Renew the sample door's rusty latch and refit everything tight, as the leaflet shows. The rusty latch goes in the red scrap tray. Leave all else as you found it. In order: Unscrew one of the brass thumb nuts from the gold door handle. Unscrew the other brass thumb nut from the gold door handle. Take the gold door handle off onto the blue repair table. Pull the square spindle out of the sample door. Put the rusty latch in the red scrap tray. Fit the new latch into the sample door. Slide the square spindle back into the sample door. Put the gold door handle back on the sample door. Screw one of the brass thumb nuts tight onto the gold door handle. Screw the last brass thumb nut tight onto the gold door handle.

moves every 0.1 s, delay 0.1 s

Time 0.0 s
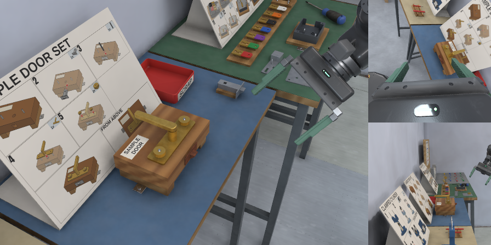C542 R547624385429566476439458567110e652543344

hold
B500503500
B498511500
B497523500
B495534500
B494544500
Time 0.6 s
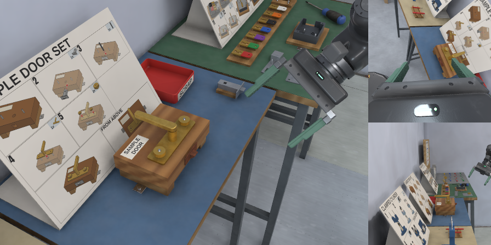C542 R540624382429566476439458567110e644543340

B492552500
R499500499 B492558500
B491563500
B491566500
B490566500
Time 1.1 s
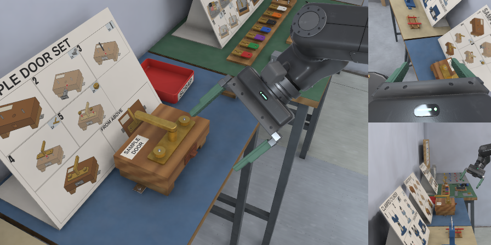C542 R511624366429566476439458567110e616543325

B490565500
B491561500
B492556500
B493549500
B494540500
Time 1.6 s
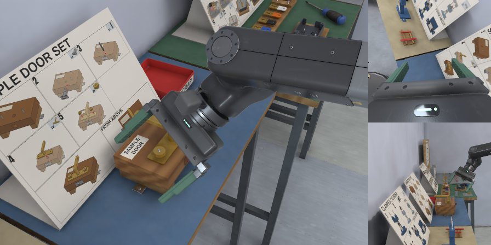C542 R481624350429566476439458567110e588543309

B496530500
B498519500
hold
hold
hold
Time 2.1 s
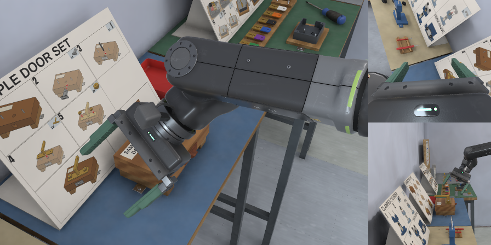C542 R475624347429566476439458567110e581543305

R504501508497504496496 B500501500
R507503517494508492492
R510504523493510489500
R513505524493511488487
R513504524493512489500
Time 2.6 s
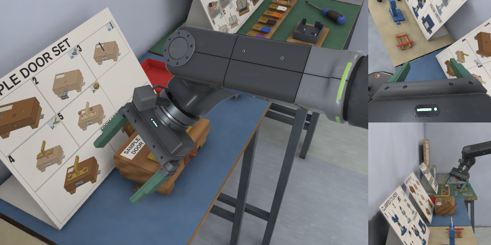C542 R479625356436574479443473578097e577543307

R513505524493512489495
R513504525493513489500
R513505525493513488496
R513504524494513488500
R513504524495514489495
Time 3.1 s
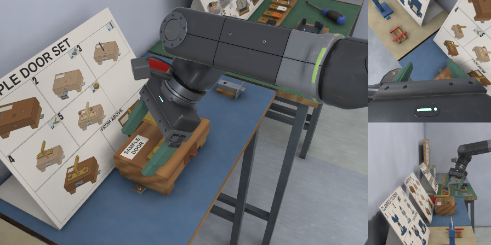C542 R486628369448584482460495592088e572543312

R513504524495514489500
R513504524495514489496
R512504525496514489500
R513503525497515490495
R513504524497515490500
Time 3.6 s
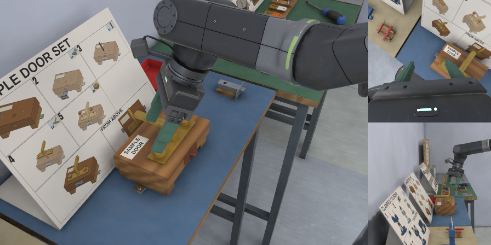C542 R492630382461591487487508599074e566544318

R513504524497515490495
R513504524498515490500
R513503524499515490496
R513503524499516490500
R513503524499516490495
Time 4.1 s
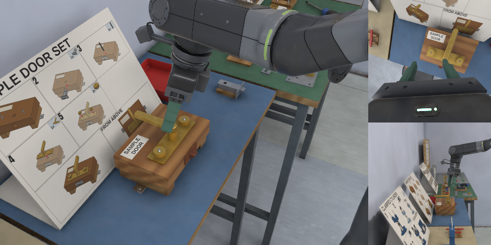C542 R499632395476597492517512598065e561546325

R514503524499516491500
R514503524500516491495
R513504524501516491500
R512505524501516491492
R510507525502516491500
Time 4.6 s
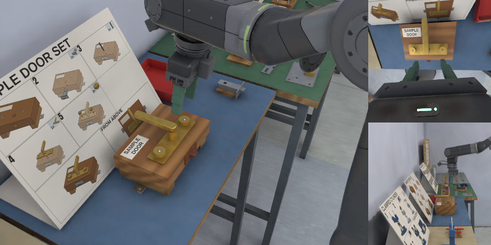C542 R506634409491600497547507588047e555548334

R507510525502515492493
R502512519502510495500
R498512512501505497500
R498507505
hold
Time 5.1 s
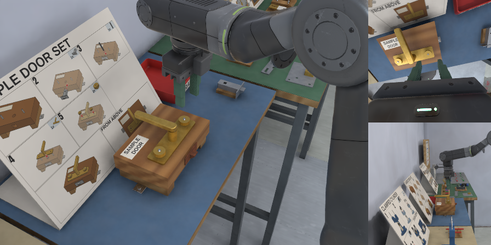C542 R506640418500600499561500579040e549552341

hold
hold
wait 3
R501498498
hold
hold
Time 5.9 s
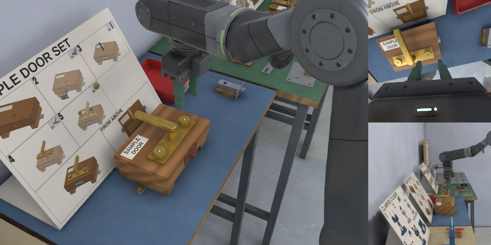C542 R506639418500600500561500579040e549552341

hold
R500507499
R500515498501501500497
R499519498
R499519499500500500500
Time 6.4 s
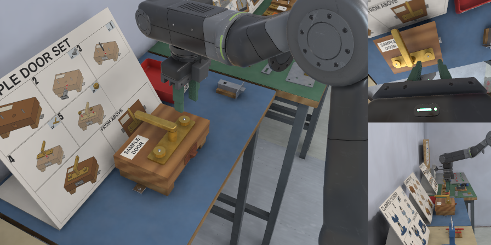C542 R506645417500600501562500579040e548553342

R499521499
R500521499
R500517498501500500497
R500512498
R500506499
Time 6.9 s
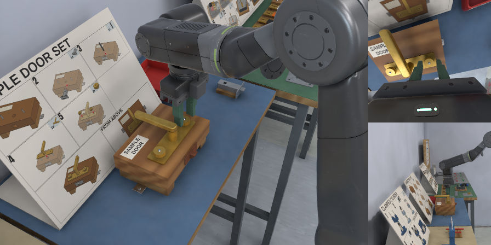C542 R505655417500600501561499579034e546554344

hold
hold
R501499499500500500466
hold
hold
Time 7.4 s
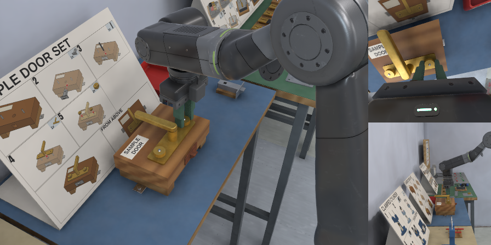C542 R505655417500600501561499579024e545555345

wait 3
R501499499500478500500
R501499499500456500500
R501499499500448500500
R501499499500448500500
R501499499500447500500
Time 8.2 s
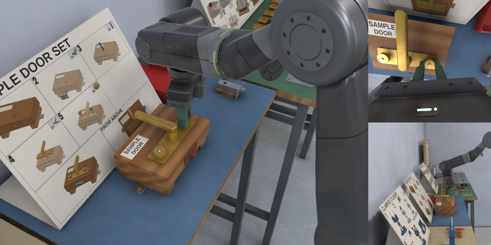C542 R505655417500600501506499600024e546554344

R501499499500447500500
R501500499500447500500
R501500499500447499500
R501500499500447499500
R501500499500447499500
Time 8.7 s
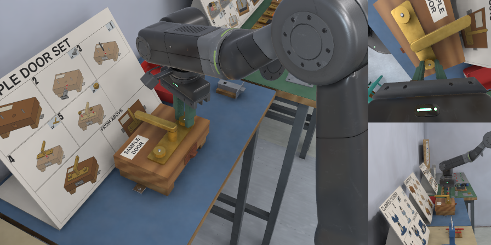C542 R505655417500600501420499560024e546554344

R501500499500448499500
R501500499500448499500
R501500499500447499500
R501500499500447499500
R501500499500447499500
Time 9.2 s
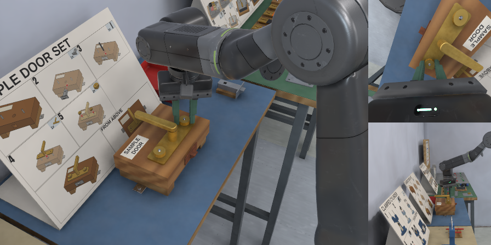C542 R505655417499600500405500468024e546555345

R501500499500447499500
R501500499500447499500
R501500499501447499500
R501500499501448500500
R501500499500448500500
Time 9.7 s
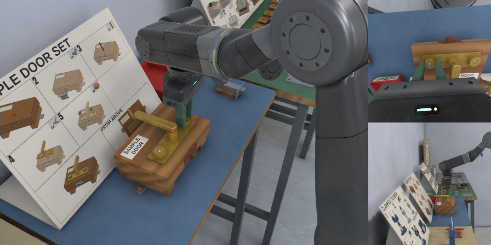C542 R505655417500600500474500403024e545555345

R501500499500447500500
R501500499500447500500
R501500499500447500500
R501500499501447500500
R501500499501447500500
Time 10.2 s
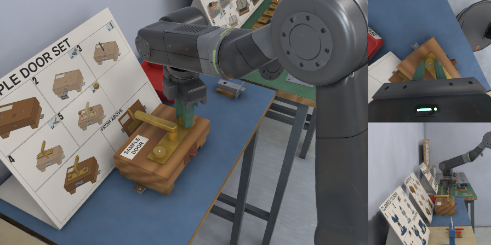C542 R505655417500600500566500425024e545555345

R501500499500447500500
R501500499500448500500
R501500499500448500500
R501500499500447500500
R501500499500450500510
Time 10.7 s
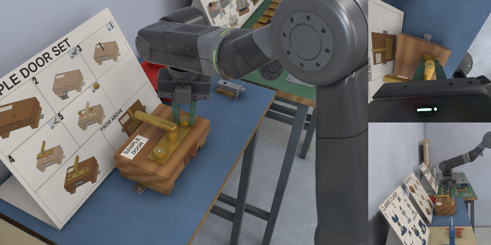C542 R505655417500600500599500512024e545555345

R501500499500469500509
R501500499500489500500
hold
hold
hold
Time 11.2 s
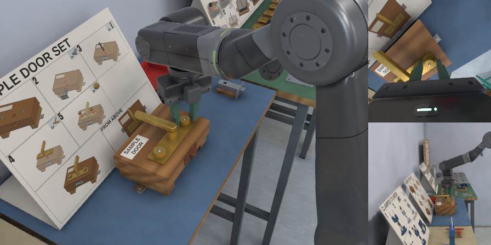C542 R505655417500600500588500548033e545555345

R501499500501504500500
R501499500501523500500
R501499499500544500500
R501499499500554500500
R501499499500556500500
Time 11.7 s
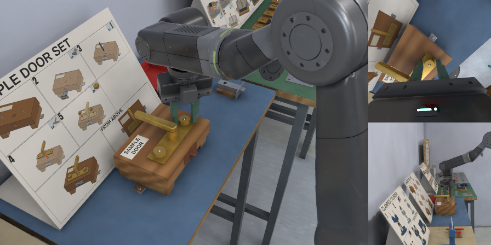C542 R505655417500600500600500506033e545555345

R500499499500557501500
R500499499500557501500
R501499499500556500500
R501500499500556500500
R501500499500556500500
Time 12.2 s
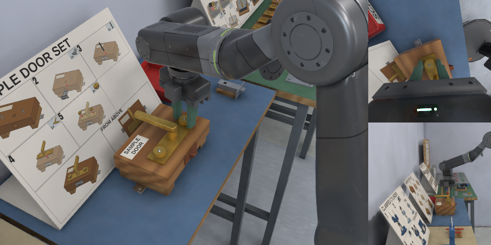C542 R505655417500600500555500417033e545555345

R501499499500556500500
R501499500500556500500
R501499500500556500500
R501499499500557500500
R501499499500557501500
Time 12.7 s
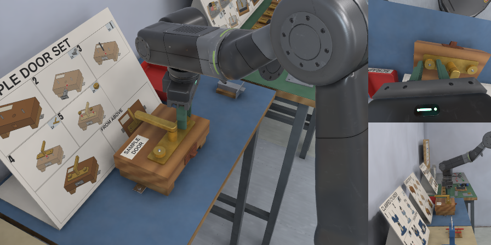C542 R505655417500600500456500410033e545555345

R501499499500556501500
R501499499500556500500
R500499499500556500500
R500500499500556500500
R501500499500556501500
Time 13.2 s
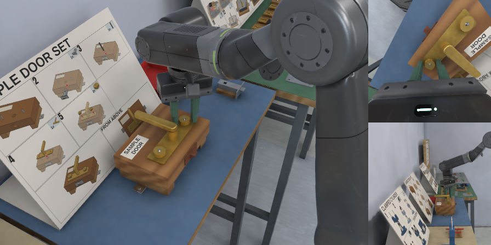C542 R505655417500600500400500493033e545555345

R501499499500556501500
R501499499500557500500
R501499499500557500500
R501499499500556500500
R501499499500556500500
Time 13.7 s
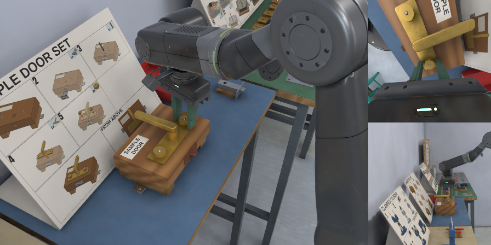C542 R505655417500600500453500588033e545555345

R501499500500556500500
R501499500501556501500
R501499499501556501500
R501499499500553500500
R500500499500534500500
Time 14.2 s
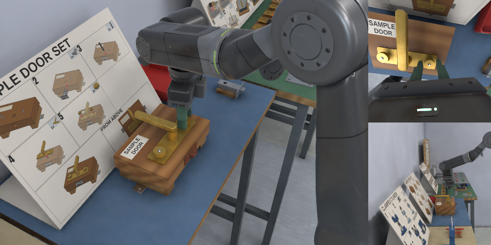C542 R505655417500600501542500591033e545555345

hold
R501499499
R501499499500500500467
R501499499
hold
hold
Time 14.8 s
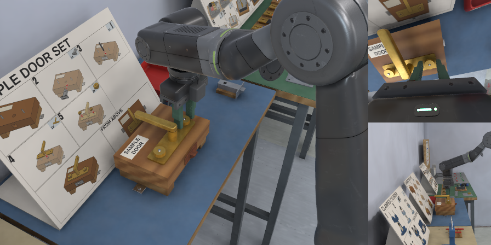C542 R505655417500600500560500580033e545555345

hold
hold
hold
hold
R501499499500476500500
R501499499500453500500
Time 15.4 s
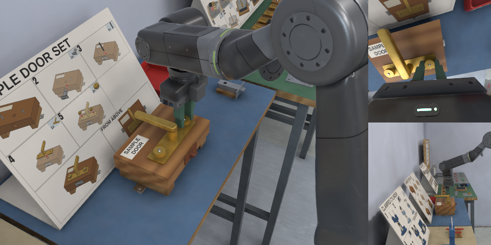C542 R505655417500600500549500587024e545555345

R501499499500445500500
R501499499500444500500
R501499499500444500500
R501499499500444500500
R501499499500443500500
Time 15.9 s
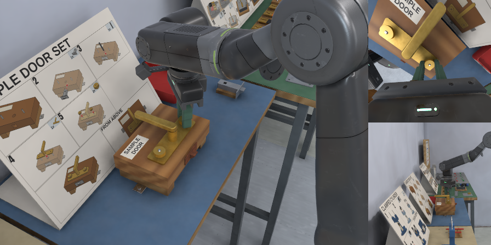C542 R505655417500600500450500587024e546555345

R501499499500443499500
R501499499500444499500
R501499499500444500500
R501499499500444500500
R501499499500444500500
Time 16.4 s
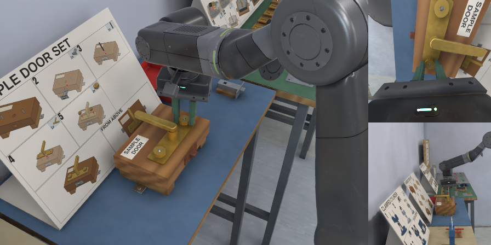C542 R505655417500600500400500500024e545555345

R501499499500443500500
R501499499500443500500
R501500499500444500500
R501500499500444500500
R501500499501444500500
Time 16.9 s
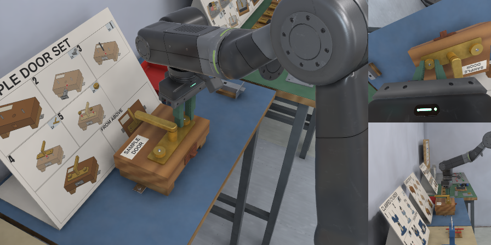C542 R505655417500600500450500414024e545555345

R501500499501444500500
R501500499500443500500
R501500499500443499500
R501500499501444499500
R501500499501444500500
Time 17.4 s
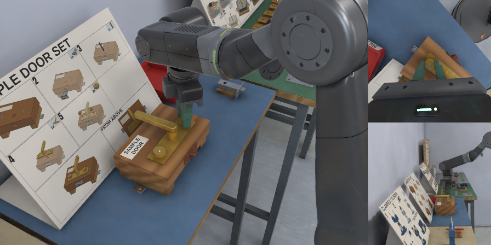C542 R505655417500600500549500413024e545555345

R501500499500444500500
R501500499500443500500
R501500499500443500500
R501500499500444500500
R501500499500444500500
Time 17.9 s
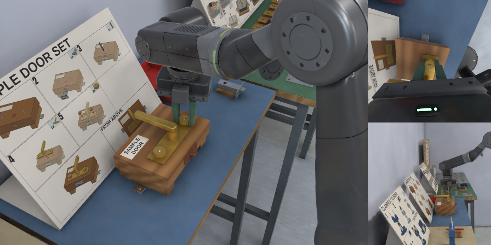C542 R505655417500600500600500509024e545555345

R501500499500447500510
R501500499500467500509
R501500499500488500500
hold
R501499500500504500500
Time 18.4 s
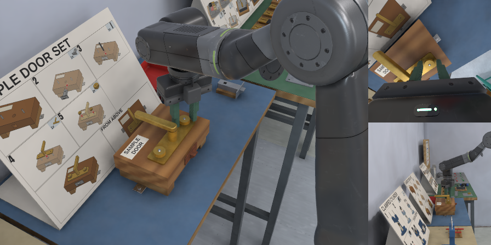C542 R505655417500600500588500548034e545555345

R501499500500523500500
R501499499501544500500
R501499499501555500500
R501499499500556500500
R501499500500556501500
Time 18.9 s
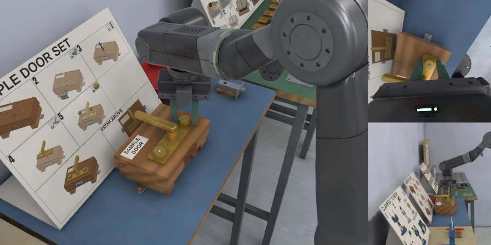C542 R505655417500600500597500475033e545555345

R500499499500557501500
R501499499500557500500
R501500499500556500500
R501500499500556500500
R501499499500556500500
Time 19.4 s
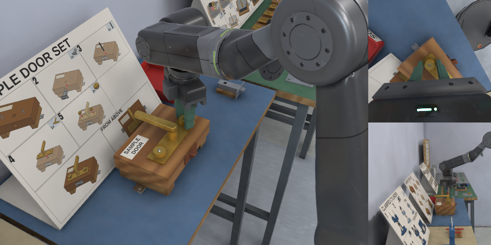C542 R505656417500600500527500404033e545555345

R500499499500556500500
R500499499500556501500
R501499499500556501500
R502499499500557500500
R501499499500557500500
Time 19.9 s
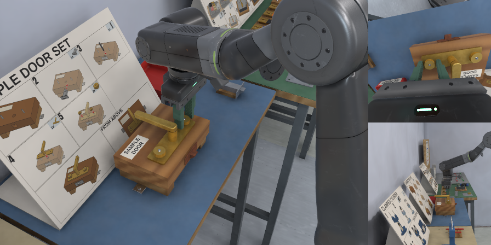C542 R505655417500600500430500428033e545555345

R500499499500556500500
R501499499500556501500
R501500500500556501500
R501499500500556500500
R501499499500556500500
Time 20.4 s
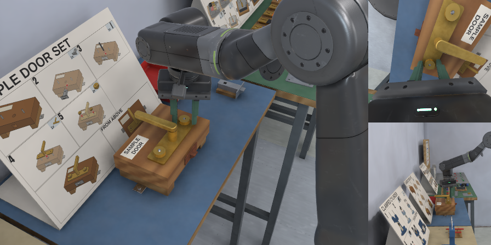C542 R505655417500600500403500524033e545555345

R501499499500556501500
R501499499500557501500
R501499499500557500500
R500499499500556500500
R500499499500556500500
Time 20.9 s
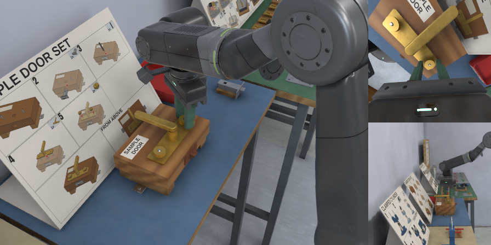C542 R505655417500600500472500596033e545555345

R501500499500556500500
R501500499500556500500
R501499499501553500500
R501499499501533500500
R501499499500512501500
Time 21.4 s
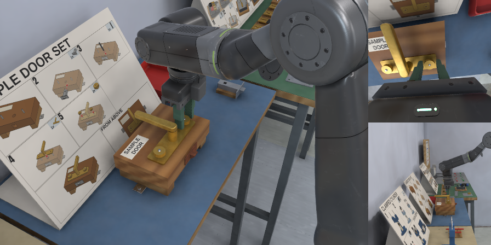C542 R505655417500600500558499581033e545555345

hold
R501499500500500500467
hold
hold
hold
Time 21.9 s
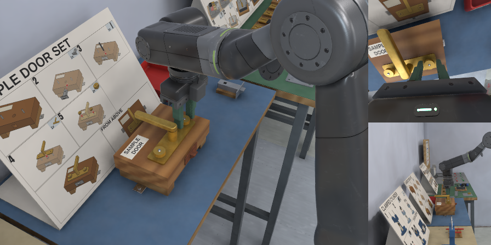C542 R505655417500600500560500580025e545555345

hold
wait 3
R501499499500477500500
R501499499500454500500
R501499499500444500500
R501499499500444500500
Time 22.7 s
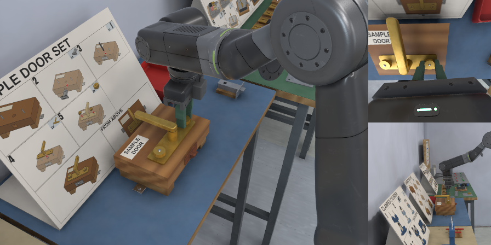C542 R505655417500600500520500598024e545555345

R501499499500444500500
R501499499501444500500
R501499499501443500500
R501499499500443500500
R501499499500444500500
